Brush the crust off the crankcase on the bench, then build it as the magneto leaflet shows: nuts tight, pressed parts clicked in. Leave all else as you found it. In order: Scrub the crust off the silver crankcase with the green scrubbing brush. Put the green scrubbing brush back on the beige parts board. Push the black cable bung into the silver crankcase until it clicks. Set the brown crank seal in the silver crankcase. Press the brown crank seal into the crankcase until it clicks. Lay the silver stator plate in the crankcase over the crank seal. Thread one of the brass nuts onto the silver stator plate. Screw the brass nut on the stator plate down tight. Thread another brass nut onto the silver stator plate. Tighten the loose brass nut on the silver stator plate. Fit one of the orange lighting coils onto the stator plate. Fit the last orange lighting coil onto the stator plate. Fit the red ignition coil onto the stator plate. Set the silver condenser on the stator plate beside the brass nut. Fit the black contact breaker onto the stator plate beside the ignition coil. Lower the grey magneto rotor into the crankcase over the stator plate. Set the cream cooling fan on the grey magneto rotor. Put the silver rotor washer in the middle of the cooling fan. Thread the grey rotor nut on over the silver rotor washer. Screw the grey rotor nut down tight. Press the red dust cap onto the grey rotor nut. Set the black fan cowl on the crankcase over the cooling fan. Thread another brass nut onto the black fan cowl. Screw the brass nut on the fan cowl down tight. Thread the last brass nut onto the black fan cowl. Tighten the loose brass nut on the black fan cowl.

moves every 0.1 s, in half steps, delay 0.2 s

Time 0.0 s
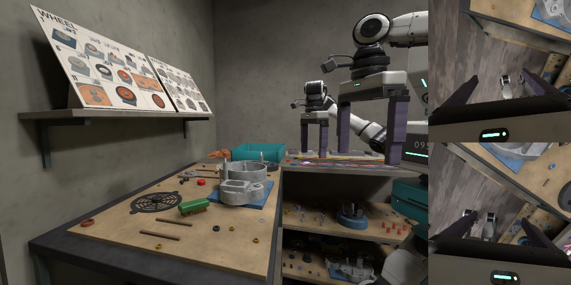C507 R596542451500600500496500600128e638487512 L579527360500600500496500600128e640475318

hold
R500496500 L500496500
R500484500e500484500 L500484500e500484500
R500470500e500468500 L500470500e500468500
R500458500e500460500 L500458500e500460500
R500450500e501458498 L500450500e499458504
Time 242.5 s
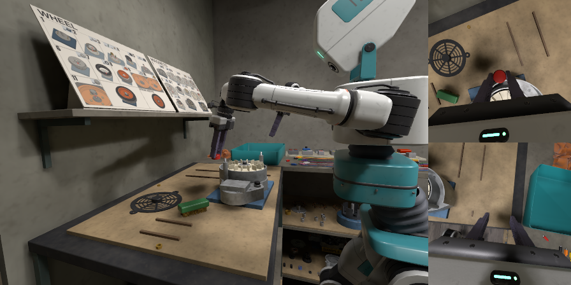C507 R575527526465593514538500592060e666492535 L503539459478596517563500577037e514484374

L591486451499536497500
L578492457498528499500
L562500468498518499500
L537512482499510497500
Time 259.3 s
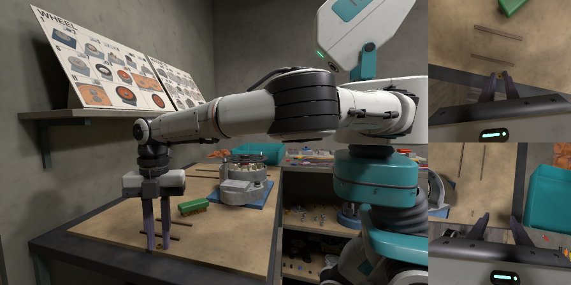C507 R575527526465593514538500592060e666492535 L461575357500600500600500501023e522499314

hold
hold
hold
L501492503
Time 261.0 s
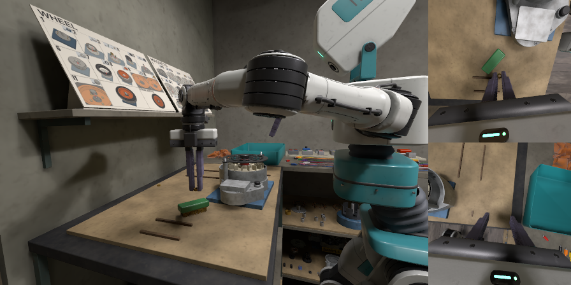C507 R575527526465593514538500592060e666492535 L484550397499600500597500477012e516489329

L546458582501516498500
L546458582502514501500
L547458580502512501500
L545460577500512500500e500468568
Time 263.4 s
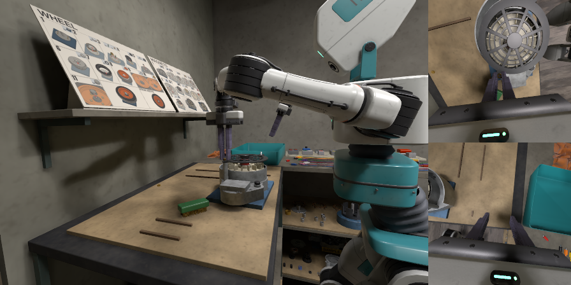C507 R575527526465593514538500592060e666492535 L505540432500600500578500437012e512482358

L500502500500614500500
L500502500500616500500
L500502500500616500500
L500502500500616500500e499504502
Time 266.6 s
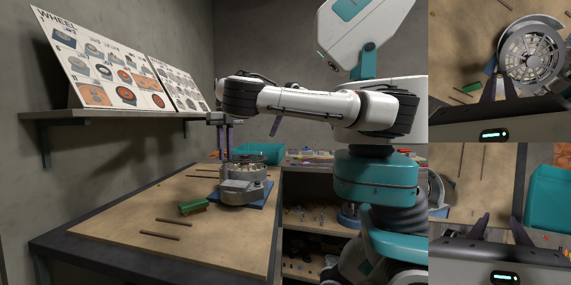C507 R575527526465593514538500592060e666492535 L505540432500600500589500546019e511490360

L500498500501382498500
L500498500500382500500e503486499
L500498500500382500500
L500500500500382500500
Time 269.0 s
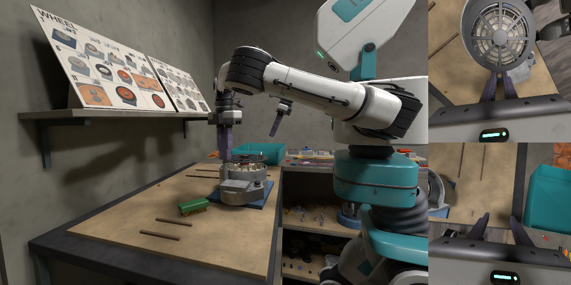C507 R575527526465593514538500592060e666492535 L505540432500600500574500433019e514477358

hold
hold
L500500500500508500500
L500502500500550500500
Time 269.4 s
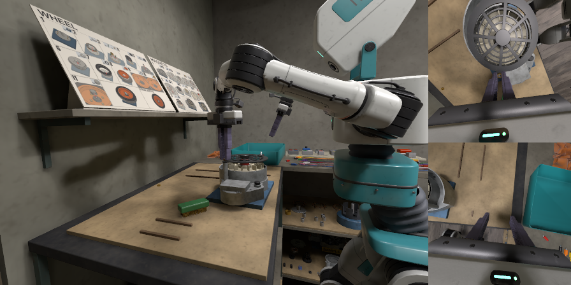C507 R575527526465593514538500592060e666492535 L505540432500600500575500434012e514476358

L500502500500596500500
L500502500500614500500
L500502500500616500500
L500502500500618500500
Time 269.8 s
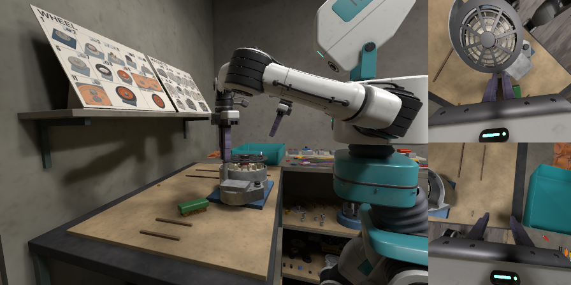C507 R575527526465593514538500592060e666492535 L505540432500600500514500401012e513479358

L500502500500618500500e498508499
L500502500500618500500
L500502500500618500500
L500502500500618500500
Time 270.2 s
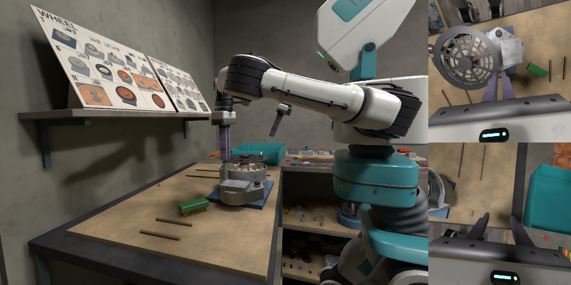C507 R575527526465593514538500592060e666492535 L505540432500600500431500428012e512481358

L500502500500618500500
L500502500500618500500
L500502500500618500500
L500502500500618500500e499504504
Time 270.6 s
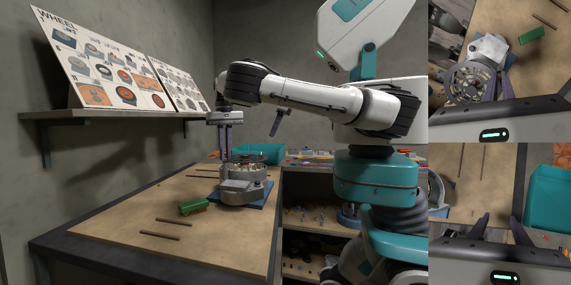C507 R575527526465593514538500592060e666492535 L505540432500600500400500509012e512485358

L500502500500616500500
L500502500500616500500
L500502500498618499500
L500502500498618499500
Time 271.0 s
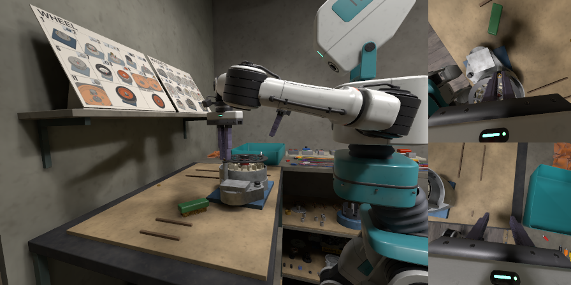C507 R575527526465593514538500592060e666492535 L505540432500600500436500577012e511486358

L500502500500618500500
L500502500500618500500
L500502500500618500500e499502502
L500502500500618500500
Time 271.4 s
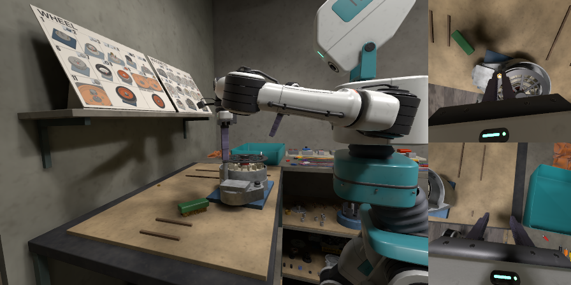C507 R575527526465593514538500592060e666492535 L505540432500600500520500598012e511489359

L500502500500616500500
L500502500500600500500
L500502500500580500510
L500502500500546500507
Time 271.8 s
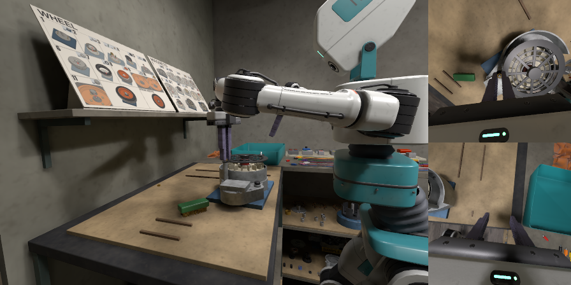C507 R575527526465593514538500592060e666492535 L505540432500600500587500550012e511490359

L500502500500516500500
hold
hold
hold
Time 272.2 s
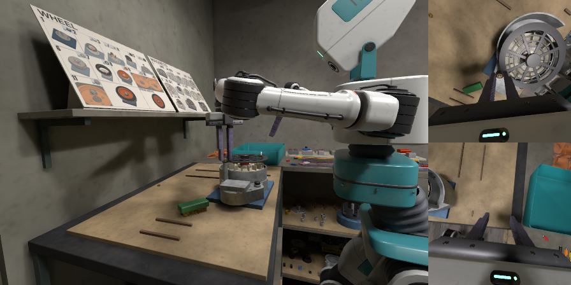C507 R575527526465593514538500592060e666492535 L505540432500600500595500531022e510491359

hold
hold
L500498500500450500500
L500496500500400500500
L500496500500384500500
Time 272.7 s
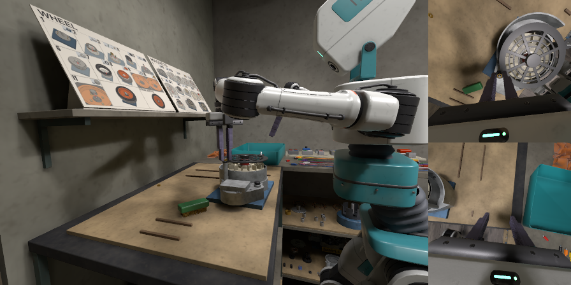C507 R575527526465593514538500592060e666492535 L505540432500600500584500555019e511490359

L500498500500382500500e503486499
L499498502500382500500
L500498500500382500500
L502500501500382500500
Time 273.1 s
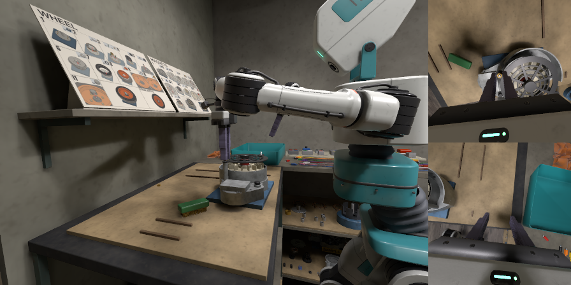C507 R575527526465593514538500592060e666492535 L505539432500600500521500598019e511488359

L500500500500382500500
L500500500500382500500
L500500500502382501500e502486494
L500500500502382501500
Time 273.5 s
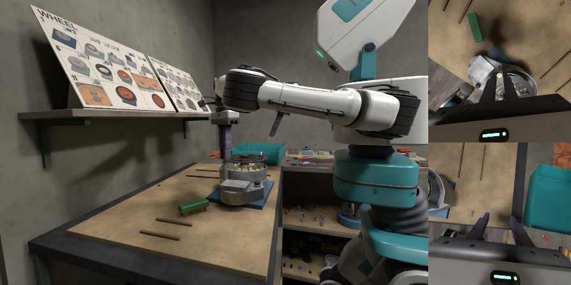C507 R575527526465593514538500592060e666492535 L505539432500600500428500570019e511487359

L500500500500382500500
L500500500500382500500
L500500500500384500500
L500500500500384500500e504486495
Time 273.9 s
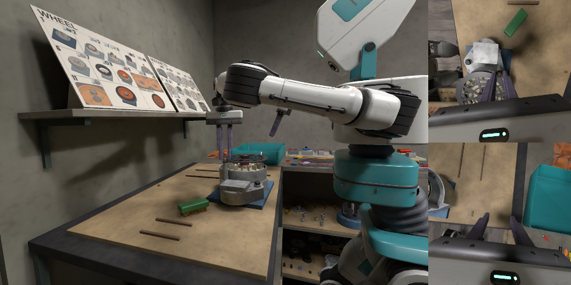C507 R575527526465593514538500592060e666492535 L505539432500600500401500487019e512484359

L500500500500382500500
L500500500502382501500
L500500500502382501500
L500500500500382500500
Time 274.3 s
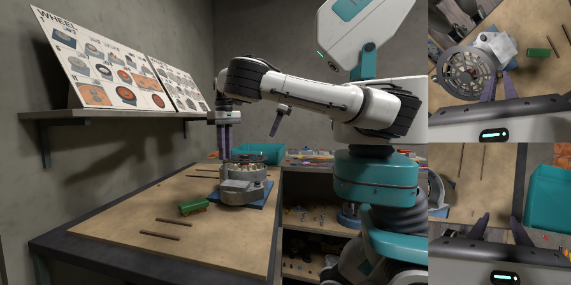C507 R575527526465593514538500592060e666492535 L505539432500600500448500415019e512482358

L500500500500382500500e506480500
L500502500500382500500
L500500500500386500500
L500502500500400500500
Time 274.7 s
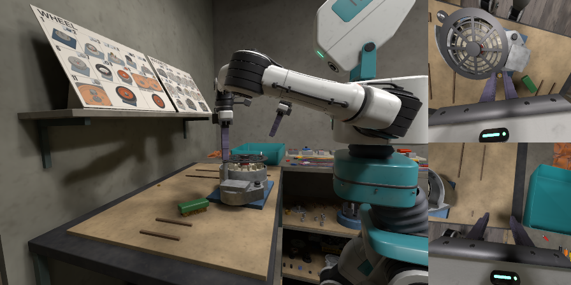C507 R575527526465593514538500592060e666492535 L505539432500600500524500403019e513478358

L500502500500420500481
L500504500500454500500
L500502500500484500500
L500500500
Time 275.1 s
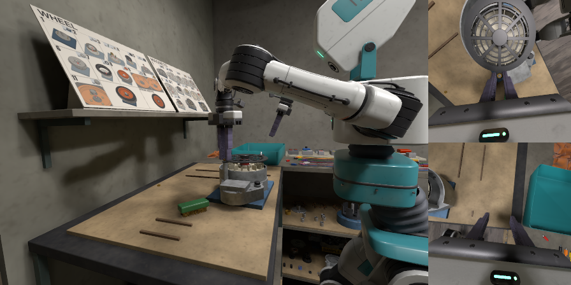C507 R575527526465593514538500592060e666492535 L505540432500600500575500433013e514477358

L500500500500510500500
L500500500500550500500
L500500500500594500500
L500500500500614500500
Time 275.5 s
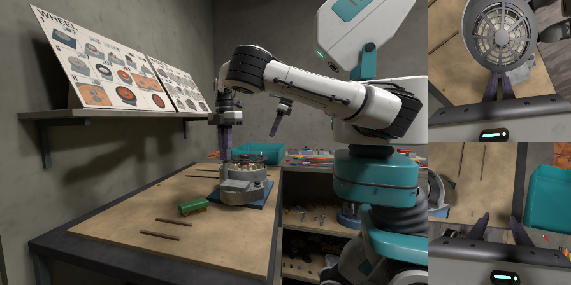C507 R575527526465593514538500592060e666492535 L505540432500600500563500422012e514477358

L500500500500618500500
L500500500500618500500e498506499
L500500500500618500500
L500500500500618500500
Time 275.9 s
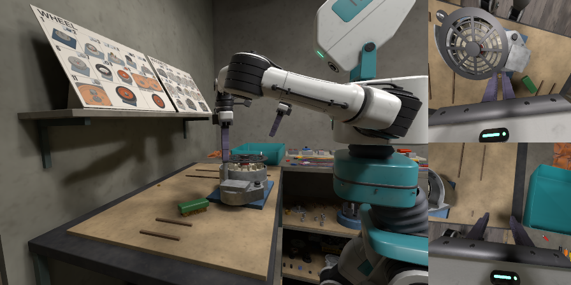C507 R575527526465593514538500592060e666492535 L505540432500600500469500405012e513480358

L499500502500618500500
L499500502500618500500
L499500502500618500500
L499500502500618500500
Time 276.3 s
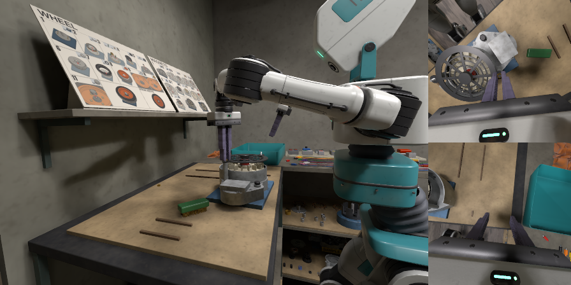C507 R575527526465593514538500592060e666492535 L505540432500600500406500465012e512483358

L499500502500616500500
L499500502500616500500e499504502
L502500501500618500500
L502500501500618500500
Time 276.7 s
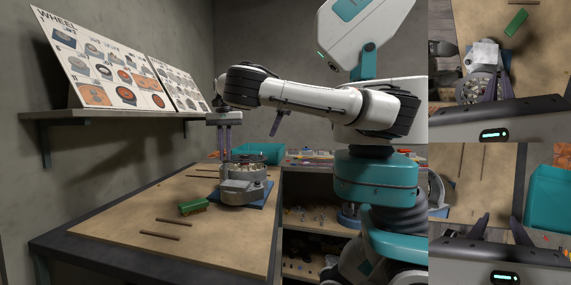C507 R575527526465593514538500592060e666492535 L505540432500600500409500541012e511486358

L502500501500618500500
L502500501500618500500
L502500501500618500500
L502500501500618500500
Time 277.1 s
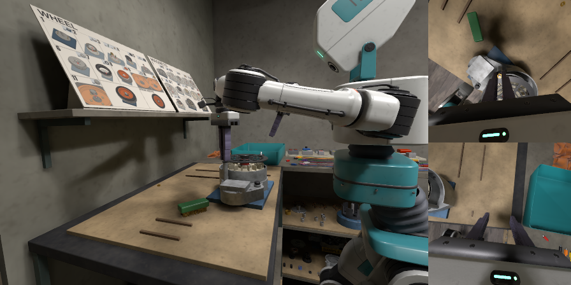C507 R575527526465593514538500592060e666492535 L505540432500600500475500597012e511488359

L502500501500618500500e499502502
L500500500500618500500
L500500500500616500500
L500500500500602500500
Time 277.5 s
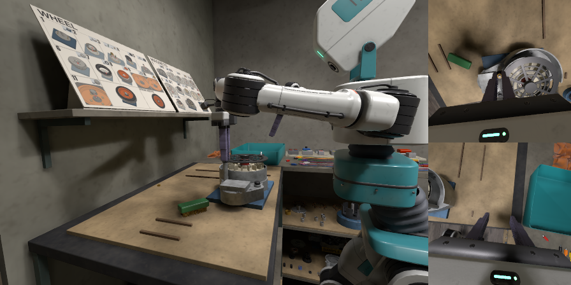C507 R575527526465593514538500592060e666492535 L505540432500600500561500580012e511489359

L500500500500580500510
L500500500499546502507
hold
L500500500500502500500
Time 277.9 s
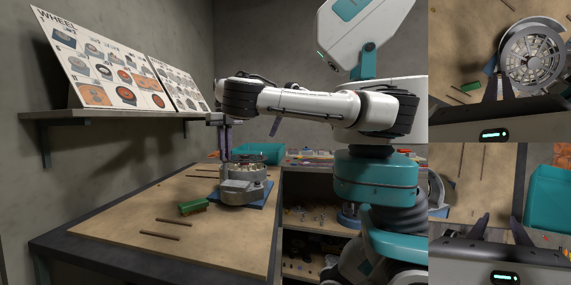C507 R575527526465593514538500592060e666492535 L505540432500600500595500531021e511491359

L500500500500492500500
L500498500500450500500
L500498500500404500500
L500498500500386500500e503486499
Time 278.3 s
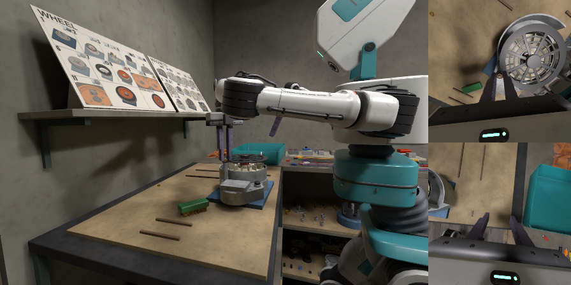C507 R575527526465593514538500592060e666492535 L505540432500600500589500546019e511490359

L500498500501384498500
L500498500501382498500
L500500500500382500500
L500500500500382500500
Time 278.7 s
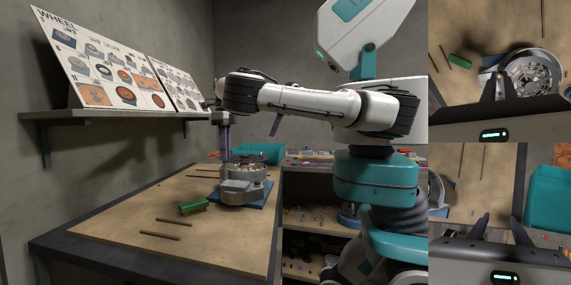C507 R575527526465593514538500592060e666492535 L505540432500600500510500600019e511488359

L500500500500382500500
L500500500500382500500e503486499
L500500500500382500500
L500500500500382500500
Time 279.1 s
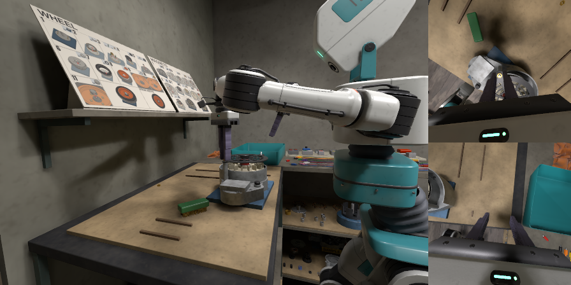C507 R575527526465593514538500592060e666492535 L505540432500600500437500577019e511486359

L500500500502382501500
L500500500502382501500
L500500500500382500500
L500500500500382500500e504484501
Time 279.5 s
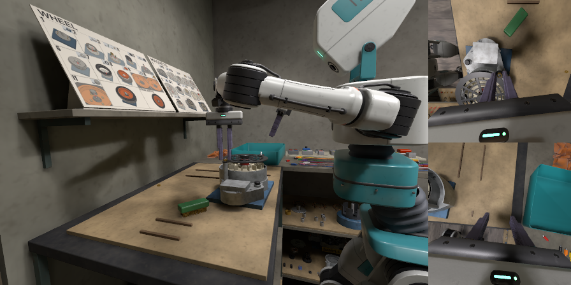C507 R575527526465593514538500592060e666492535 L505540432500600500400500498019e512485358

L500500500500384500500
L500498500500384500500
L500500500500382500500
L500500500500382500500
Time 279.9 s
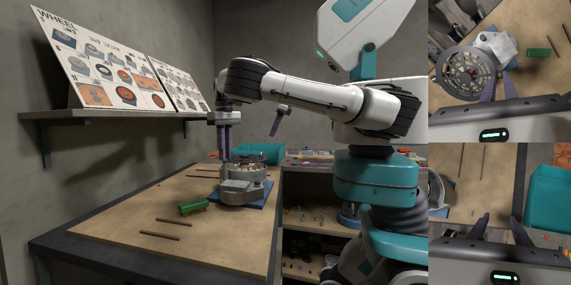C507 R575527526465593514538500592060e666492535 L505540432500600500439500421019e512482358

L500500500500382500500e505482498
L500500500500382500500
L500500500500386500500
L500504500500400500500
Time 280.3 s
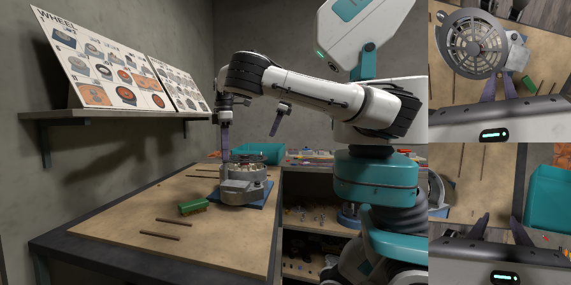C507 R575527526465593514538500592060e666492535 L505540432500600500534500406019e513479358

L500504500500420500481
L500502500500454500500
L500500500500484500500
hold
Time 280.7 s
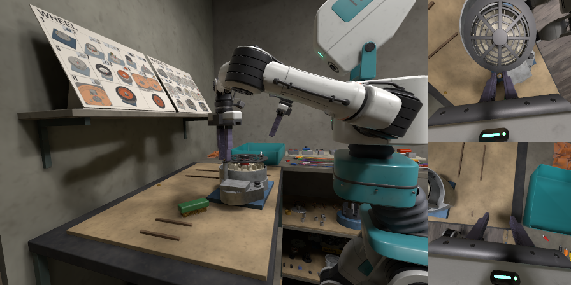C507 R575527526465593514538500592060e666492535 L505540432500600500574500433019e514477358

hold
hold
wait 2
L500500500500550500500
L500500500500600500500
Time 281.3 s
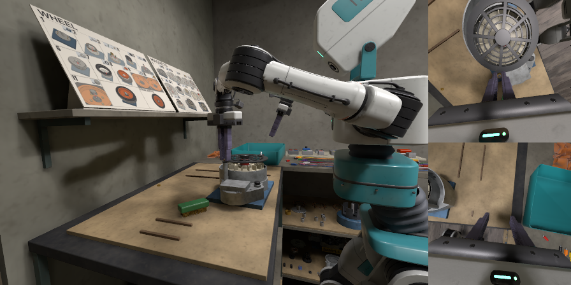C507 R575527526465593514538500592060e666492535 L505540432500600500571500430012e514477358

L500500500500616500500
L500500500500618500500e498508499
L500500500500618500500
L500500500500618500500
